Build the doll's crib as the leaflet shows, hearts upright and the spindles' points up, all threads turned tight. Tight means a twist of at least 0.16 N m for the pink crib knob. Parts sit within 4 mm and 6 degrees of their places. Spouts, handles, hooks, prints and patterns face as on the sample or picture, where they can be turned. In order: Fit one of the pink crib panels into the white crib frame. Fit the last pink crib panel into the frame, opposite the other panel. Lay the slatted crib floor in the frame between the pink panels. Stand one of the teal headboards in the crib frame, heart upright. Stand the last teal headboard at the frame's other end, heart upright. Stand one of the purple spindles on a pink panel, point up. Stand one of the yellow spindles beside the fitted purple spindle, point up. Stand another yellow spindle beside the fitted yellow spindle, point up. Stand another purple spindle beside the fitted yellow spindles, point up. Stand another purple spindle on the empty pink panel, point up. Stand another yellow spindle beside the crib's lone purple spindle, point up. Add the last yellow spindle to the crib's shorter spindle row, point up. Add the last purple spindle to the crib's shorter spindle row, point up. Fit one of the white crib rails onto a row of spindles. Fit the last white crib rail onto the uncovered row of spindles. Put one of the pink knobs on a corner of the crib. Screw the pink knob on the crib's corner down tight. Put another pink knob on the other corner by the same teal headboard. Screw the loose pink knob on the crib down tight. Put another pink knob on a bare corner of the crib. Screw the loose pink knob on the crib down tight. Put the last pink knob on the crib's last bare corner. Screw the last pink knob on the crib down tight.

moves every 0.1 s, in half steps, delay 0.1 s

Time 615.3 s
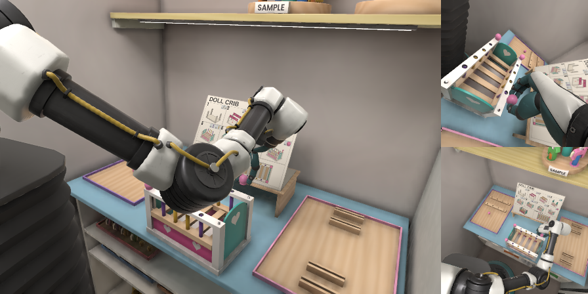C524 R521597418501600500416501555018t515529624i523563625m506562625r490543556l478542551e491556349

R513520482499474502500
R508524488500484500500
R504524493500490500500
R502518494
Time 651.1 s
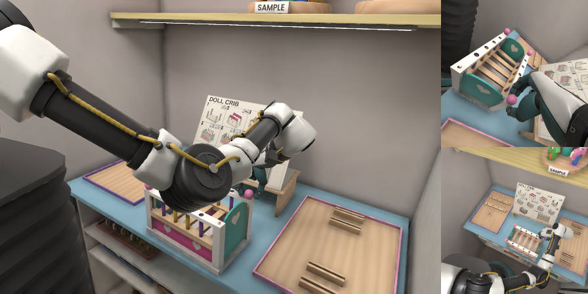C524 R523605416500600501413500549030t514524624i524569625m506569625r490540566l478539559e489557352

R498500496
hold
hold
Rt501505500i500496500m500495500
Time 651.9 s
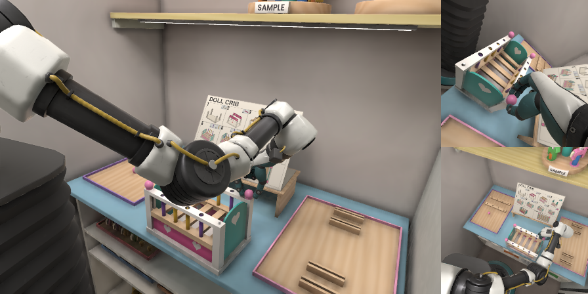C524 R523605415500600500414500550022t515528625i524564625m506564626r490540566l478539559e490557352

R498502499500520500500i500499500m500495500
R501504498498556499500t501507499i500499500m500499499
R503504497498590499500t501513497i499497499m500497498r500500497l501500498
R500502494500602500500t501517496i499493498m500495497
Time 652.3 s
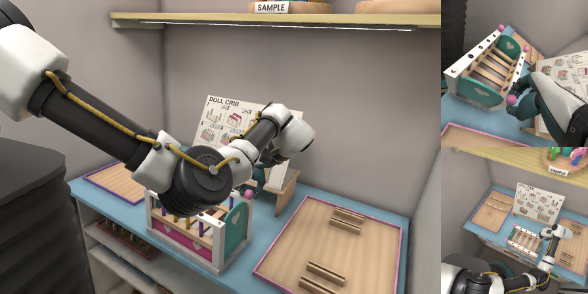C524 R524605415501600499435501576020t515529624i524564626m506563626r490540565l479539559e491556339

R497502497502598501500t501514496m500493497r500500497l501500497
R497502500500590500500t501511497i498491497m500492496r500500497
R497502500501586498500t502511497r500500497l501500498
R497502500501582498500r500500497l500500498
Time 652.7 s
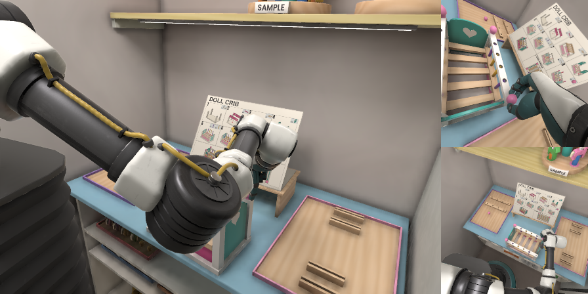C524 R524606415500600499491501600018t515530624i524564625m506563625r490540562l479539556e491551321

R497500500503582500500r500500497l500500498
R497500500503586500500
R499500502501584498500r500501497l500501498
R499500502500562500500
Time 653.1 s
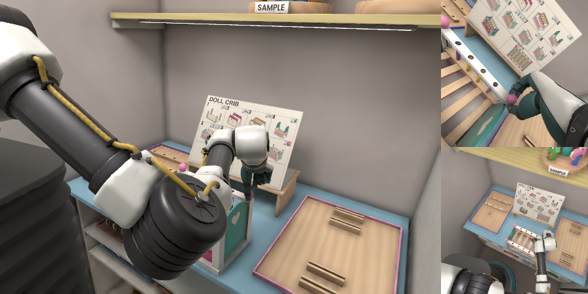C524 R523606415500600500545500589019t513530624i524564625m506564625r490540559l479540554e484558318

hold
Rt505512497r499501499l500501498
hold
hold
R500500500500538497500t506516495i499491497m499491496r500502499
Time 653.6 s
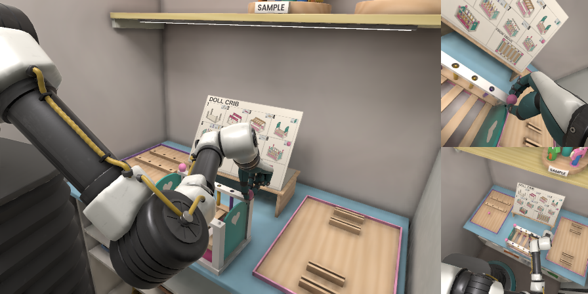C524 R523605415499600500557500582018t513530624i524563625m506564625r490541557l478541551e482562319

R500500500498568499500t507524491i498487495m499486494
R497500500500560500500t507526490i498486495
R499500502t509527490i497486495m500485494
R499500502501506498500m500484493
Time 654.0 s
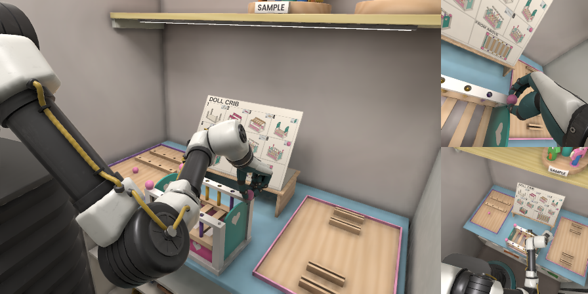C524 R523606415499600500580500560017t511531624i525562625m506564625r490543556l478541551e474572326

hold
Rt512527490
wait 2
Rt513527489m498484493
hold
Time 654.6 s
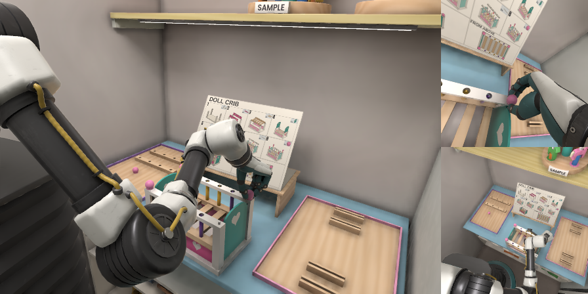C524 R523605415500600500580500560017t511531624i524562625m507563625r490543556l478541551e473572326

hold
R499500502498520499500
R499500502498536499500t513527489i497486495
R497500503500532500500
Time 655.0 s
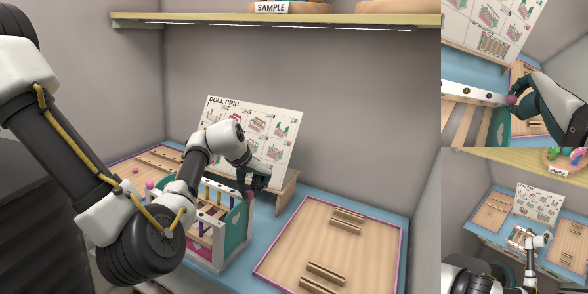C524 R523605415500600500584500554017t512531624i524562625m505563625r490543556l478541551e470575330

hold
hold
Rt514527489
hold
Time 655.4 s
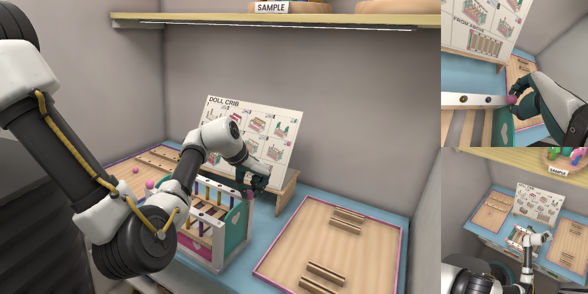C524 R523605415500600500589500546017t512531624i524562625m505563625r490543556l478541551e469576332

R499500502500512500500
R499500502500530500500
R499500502500536500500
R497500503500524497500t515528489i497485495
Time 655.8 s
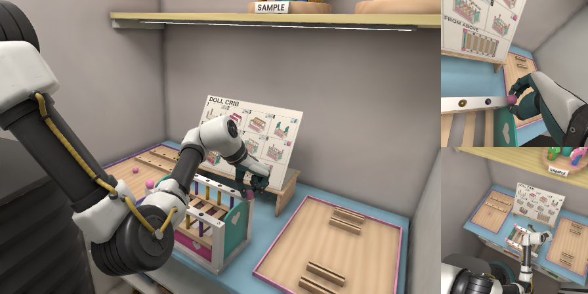C524 R523605415499600500594501533017t512531624i524562625m505563625r490543556l478541551e466578336

hold
hold
R497502500500502500500t517528488
R497502500500506500500
R497502500500520500500
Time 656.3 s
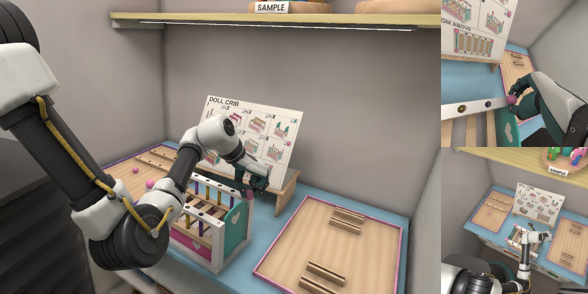C524 R523605415500600500595500530017t512531624i524562625m505563625r490543556l478541551e465579338

R499500502500536500500
R499500502500530500500
hold
R499502502500506500500
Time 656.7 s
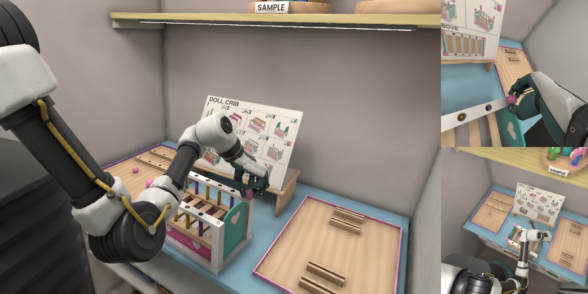C524 R523605415500600500599500515017t512531624i525562625m505563625r490543556l478541551e462580343

hold
Ri496485494
Rt509514496i498492497m500492497
Rt500499500i500499500m500499500
R497500500t500498500i500502500m500502500
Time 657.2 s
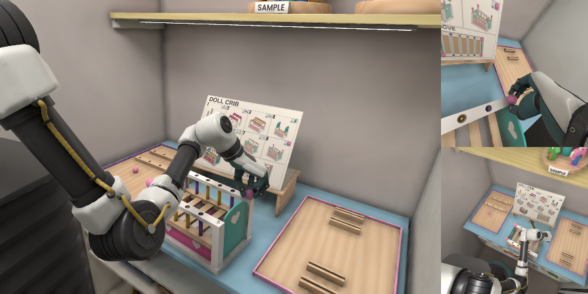C524 R523605415500600500599500514017t511531624i525562625m505563625r490543556l478541551e462580344

Rt501496500i500505500m500504500
Rt503492500i500510500m500508500r500499502l500499501
Rt504492500i500509500m501509499r500500504l501497503
Rt503496500i499505500m501505499r500499504l500498505
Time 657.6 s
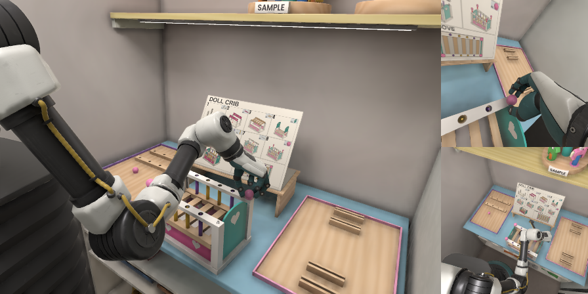C524 R523605415500600500599500513030t512524624i525569625m505569626r490543557l478541551e462581344

Rm501501500r500497504
Rr500497504l500500502
Ri499499500r500499504l500501503
Rm500499500r500501504
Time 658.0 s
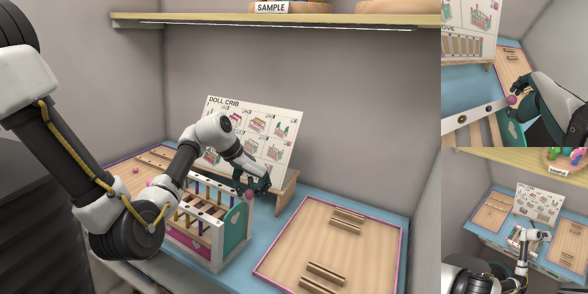C524 R523605415500600500599500513035t515522624i524572625m506572625r490540562l478539556e462581344

Rr500500502
Rr500500502l501500501
Rt500498501i500503500m500502500l501500501
R500486500
R499468502t500498500i500502500l500499501
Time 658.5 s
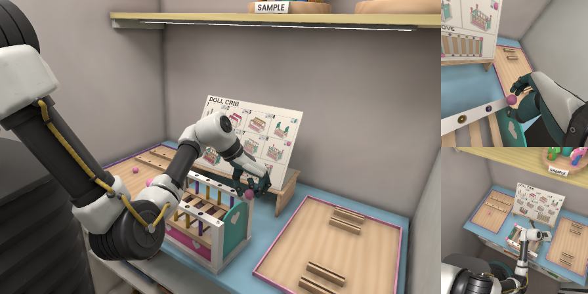C524 R523605415500600500599500513036t515521624i524572625m506572625r490540566l479540559e462580344

R498450506500498500500
R494446513500494500500
R496462520502492501500
R493482523500490503500
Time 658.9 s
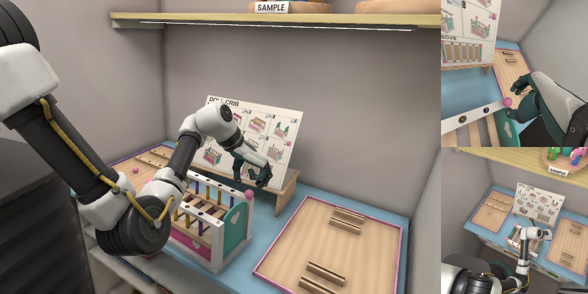C524 R523596417500600500599500515039t515520624i524573625m506573625r490540566l478539560e465579347

R496496517
hold
hold
hold
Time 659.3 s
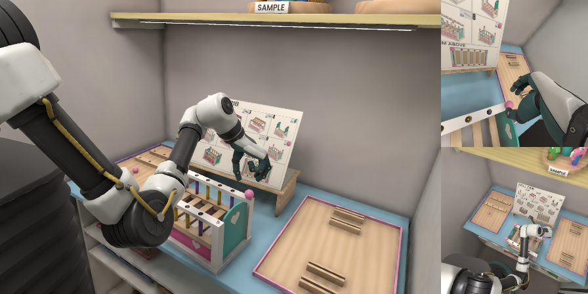C524 R523595420498600500598502518039t515520624i524573625m506573625r490540566l478539560e465579349

hold
hold
hold
R498502499
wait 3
B500500502
B500500510
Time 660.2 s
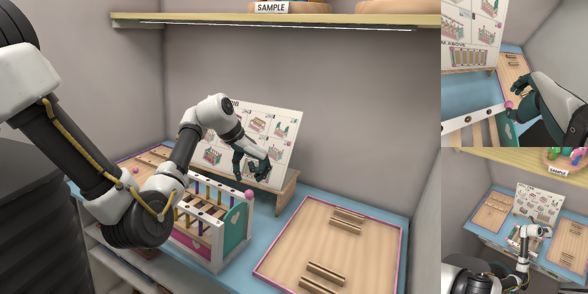C524 R523595420498600500598502519039t515520624i524573625m506573625r490540566l478539560e465579349

B500500521
B500500532
B500500542
B500500552
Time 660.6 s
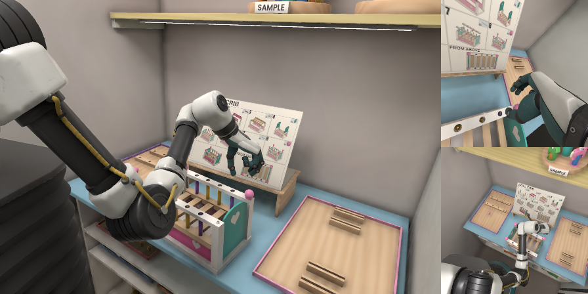C524 R517595431498600500596501527039t515520624i524573625m506573625r490540566l478539560e466579356

B500500561
B500500568
B500500572
B501499577
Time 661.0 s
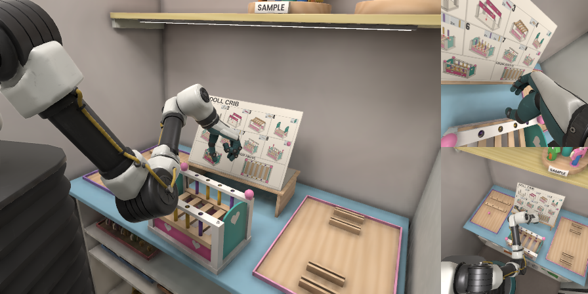C524 R499595456498600500589502545039t515520624i524573625m506573625r490540566l478539560e464579372

B501499580
B500500583
B500500581
B500500579
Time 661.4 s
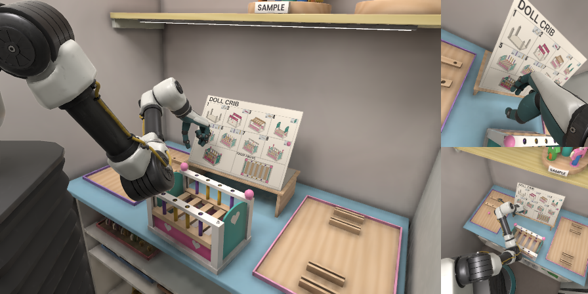C524 R473595482499600499576502565039t515520624i524573625m506573625r490540566l478539560e458579392

B500500576
B500500570
B500500564
B500500556
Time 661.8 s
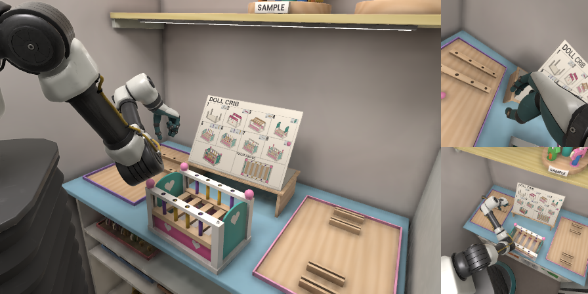C524 R445595498499600499561502579039t515520624i524573625m506573625r490540566l478539560e449579407

B500500548
B500500538
B500500527
B500500515
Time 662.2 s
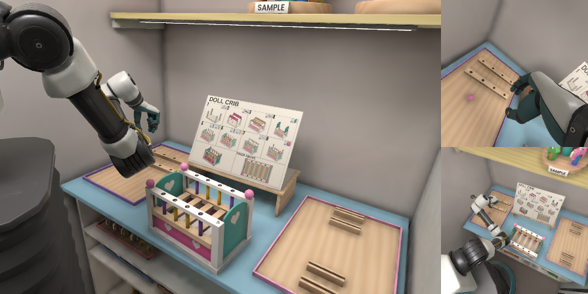C524 R428595505499600499551502586039t515520624i524573625m506573625r490540566l478539560e443579415

hold
hold
hold
hold
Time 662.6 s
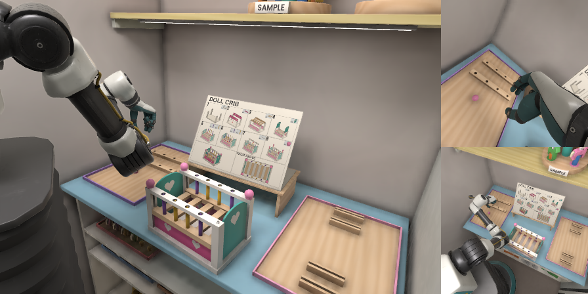C524 R427595505499600499551502586039t515520624i524573625m506573625r490540566l478539560e442579415

R482516510498490502500
R466536522498480504500
R456568531498470502500
R456594533500464500500
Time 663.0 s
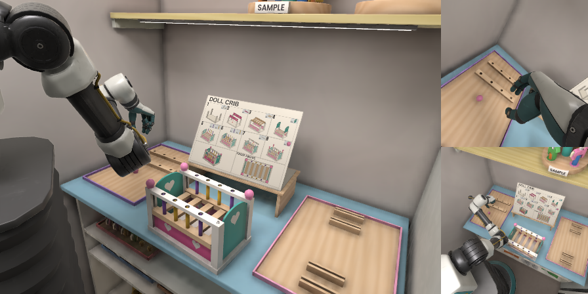C524 R422601509498600497540503591039t515520624i524573625m506573625r490540566l478539560e439580415

R458610531502462498500
R460614529504464498500
R464608523506468498500
R470594516506476498500
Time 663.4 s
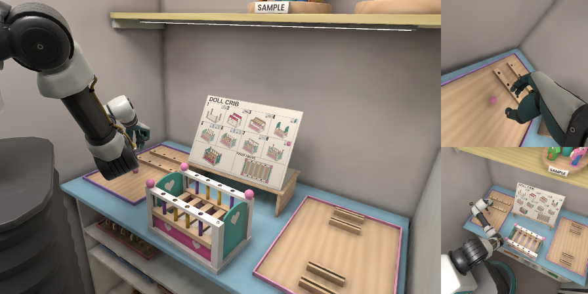C524 R414622514499600498518502598039t515520624i524573625m506573625r490540566l478539560e431582414

R482576510504484498500
R490558506502492500500
R496532502502496500500
R496514498
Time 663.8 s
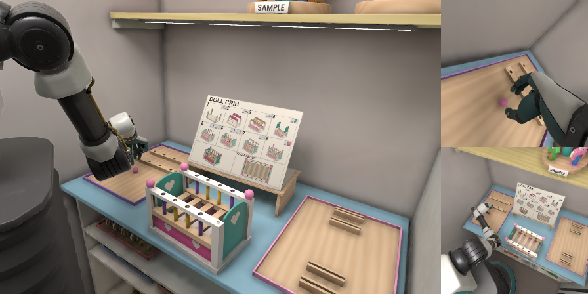C524 R412634516500600499510501599039t515520624i524573625m506573625r490540566l478539560e428582414

hold
hold
hold
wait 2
R500524500
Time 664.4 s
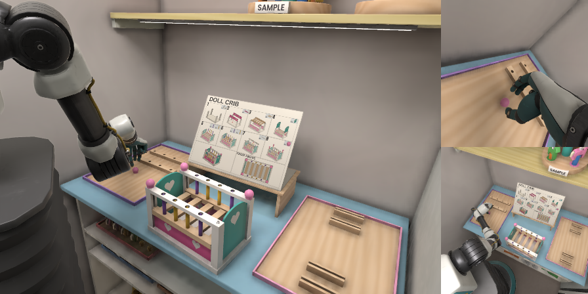C524 R412634516500600500510500600039t515520624i524573625m506573625r490540566l478539560e428582413

R500544500
R498554500
R498544500
R498528498
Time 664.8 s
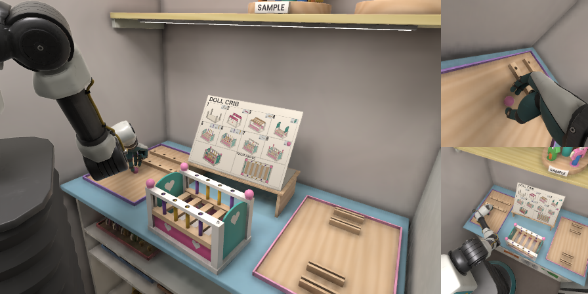C524 R412643516500600500510500599039t515520624i524573625m506573625r490540566l478539560e425582414

R498512498
hold
hold
Rt500505500i500495500m500495500
hold
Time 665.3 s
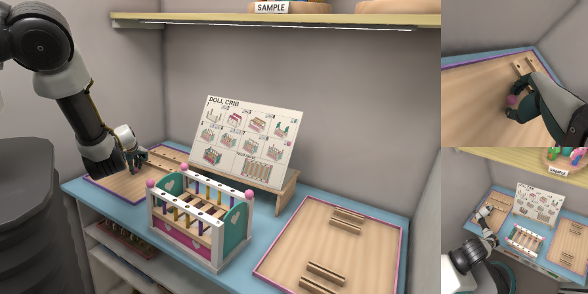C524 R412644516500600500510500600037t515520624i524573625m506573625r490540566l478539560e425582414

Ri500495500m500495500
Rt500504500i500495500m500495500
Rt500503500i500495500m500495500
Rt500503500i500495500m500495500
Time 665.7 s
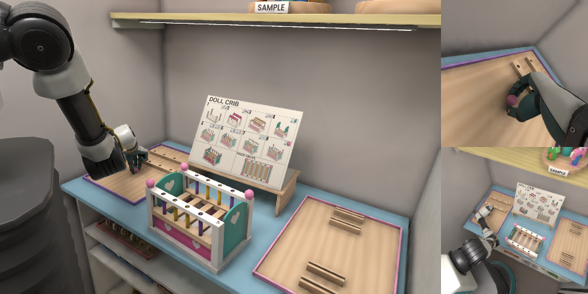C524 R412644516500600500510500600025t515526624i524566625m506566626r490540566l478539560e425582414

Rt500504500i500495500m500494500
Ri500495500m500494500
Rt501500500i500499500m500499500
Rt501506498i499498499m500498498r500500499l501500499
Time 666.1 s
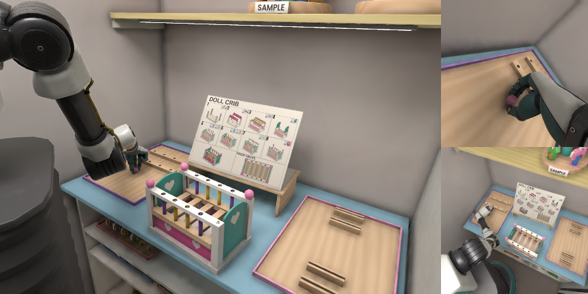C524 R412644516500600500510500600021t515526625i524562626m506562626r490540566l478539560e425582414

Rt501513497i499496498m500495497r500500497l501501497
Rt501517495i499493497m500493496
Rr500500497
Ri499492498m499492497r500500497l500500498
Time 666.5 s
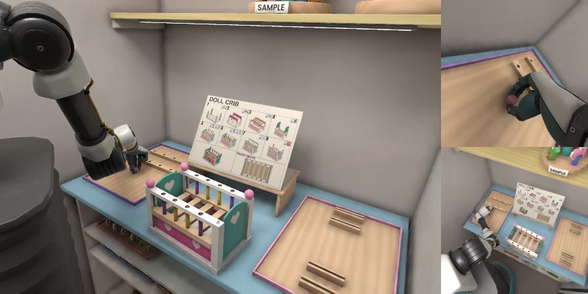C524 R412644516500600500510500599019t515528624i524562625m507562625r490540563l479540557e425582414

Rl500500498
Rr500500497l500500498
Rr500500497l501501498
hold
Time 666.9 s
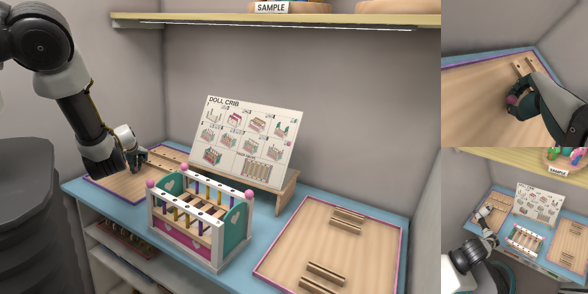C524 R412644516500600500510500600018t515528624i524562625m506561625r490540560l479540554e425582414

R500490498t500515496r500501497l500501498
R500470498
R500440500502494500500
R500414504502486500500r499501499l500501498
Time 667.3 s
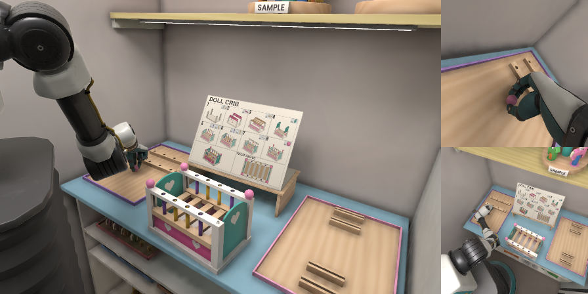C524 R412639516500600500509500600018t515528624i524561625m506561625r490541557l479541552e427582414

R504400506502474498500
R504398506502466498500
R502406506504460498500r500501499
R500414506504458500500
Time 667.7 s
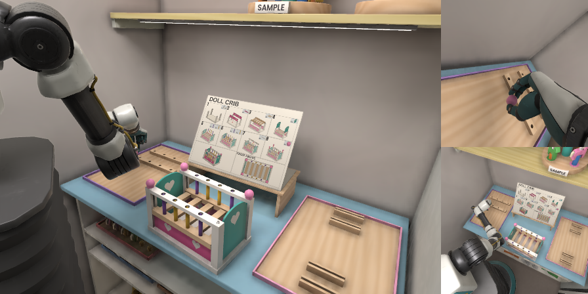C524 R413619518501600503488497599018t515528624i524561625m506561625r490542557l478542551e436580415

R498422506502456500500
R498428504502456500500
R496434504502458500500
R494440502500460500500
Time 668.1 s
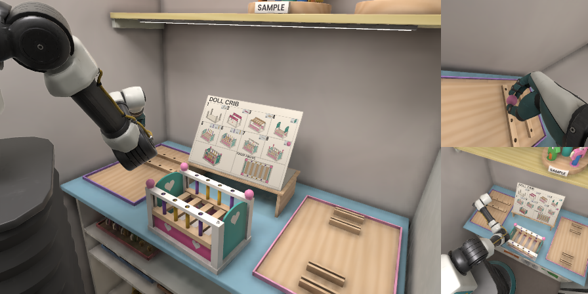C524 R413605519500600505460496592018t515528624i524561625m506561625r490542556l478542551e446575420

R492444500500458500500
R492452498498458500500
R492462496498458500500
R490470494498458500500
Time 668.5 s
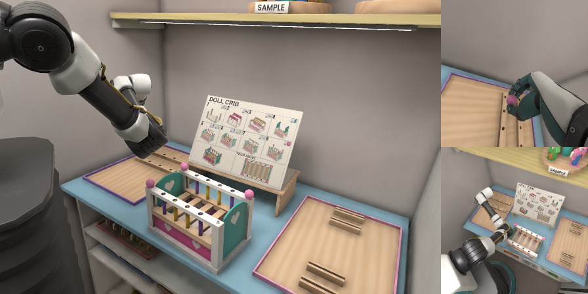C524 R411595519500600504436497577018t515528624i524561625m506561625r490542556l478542551e452568426

R490480492498462500500
R492488494498470500500
R496496494498482500500
R498498496498492500500
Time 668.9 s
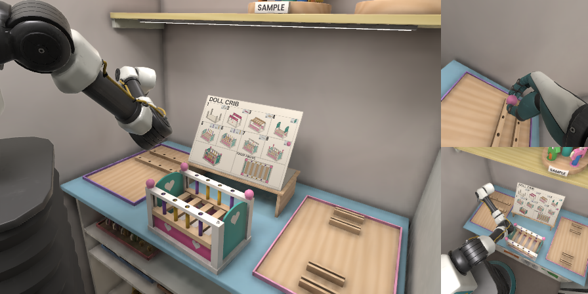C524 R410592518499600503421498562018t515528624i524561625m506561625r490542556l478542551e453565430

hold
hold
hold
B499500498
Rm500493498r500501500 B497502491
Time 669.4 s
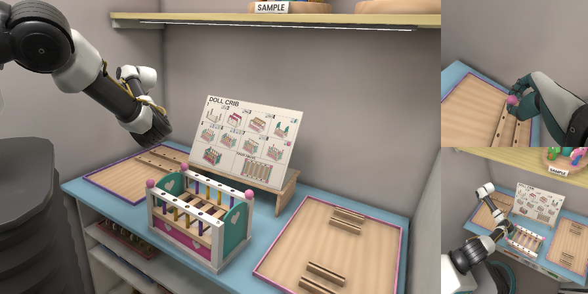C524 R410592518499600502421498561018t515528624i524561625m506561625r490542556l478542551e453565430

B495504481
B492506470
B489508461
B486510452
